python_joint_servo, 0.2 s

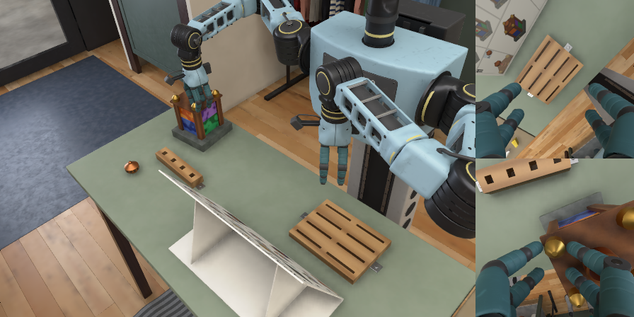R joints 79 125 -81 130 -85 87 -71, 244 -473 167, -2 1 -100, -23 -97 0, 27, tips 19 -21 131, 19 22 131, -19 21 131, -19 -22 131. L joints 98 29 -75 135 -71 98 -33, 252 51 251, 0 0 -100, -78 -63 0, 79, tips 19 48 131, 19 -48 131, -19 -48 131, -19 48 131. Torso joints 729. Base. Camera 802 453 895, -43 -60 -67, -75 65 -10
right.servo_j([1.384, 2.173, -1.415, 2.277, -1.482, 1.518, -1.233])
right.gripper.move(0.027)
right.move_thumb(0.019, -0.021, 0.131)
right.move_index(0.019, 0.022, 0.131)
right.move_middle(-0.019, 0.021, 0.131)
right.move_ring(-0.019, -0.022, 0.131)
left.servo_j([1.712, 0.509, -1.310, 2.358, -1.245, 1.712, -0.577])
left.gripper.move(0.079)
left.move_thumb(0.019, 0.048, 0.131)
left.move_index(0.019, -0.048, 0.131)
left.move_middle(-0.019, -0.048, 0.131)
left.move_ring(-0.019, 0.048, 0.131)
torso.move(0.729)
base.move(0.000, 0.000, 0.000)

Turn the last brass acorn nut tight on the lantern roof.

right.servo_j([1.384, 2.173, -1.415, 2.277, -1.483, 1.518, -1.231])
right.gripper.move(0.018)
right.move_thumb(0.019, -0.017, 0.131)
right.move_index(0.019, 0.018, 0.131)
right.move_middle(-0.019, 0.016, 0.131)
right.move_ring(-0.019, -0.017, 0.131)
left.gripper.move(0.080)
left.move_middle(-0.019, -0.049, 0.131)
left.move_ring(-0.019, 0.049, 0.131)
